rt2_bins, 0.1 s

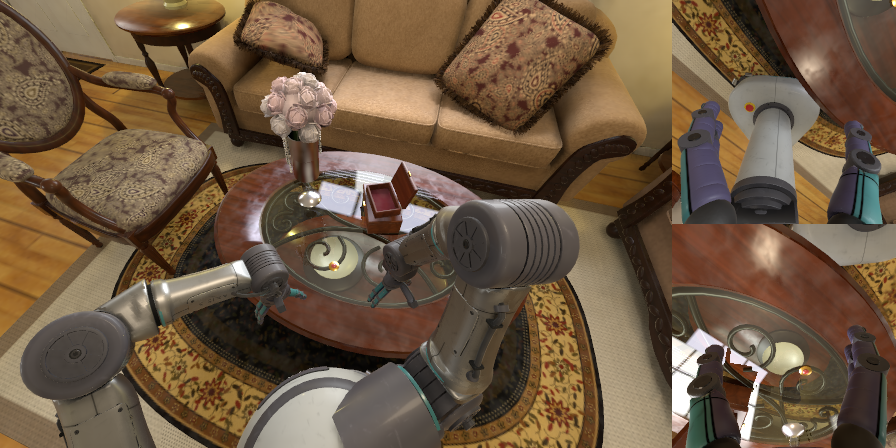R 205 -253 191, 0 0 -100, 0 100 0, 83, tips 0 -50 96, 8 49 97, -8 49 97. L 275 -23 217, 0 0 -100, 0 -100 0, 83, tips 0 50 96, 8 -49 97, -8 -49 97. Camera 45 -33 787, 52 -27 -81, -46 -89 0

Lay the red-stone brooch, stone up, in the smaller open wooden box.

0 128 128 128 128 128 128 0 128 128 128 128 128 128 128 128 128 128 128 128 128 128 128 0 128 128 128 128 128 128 128 128 128
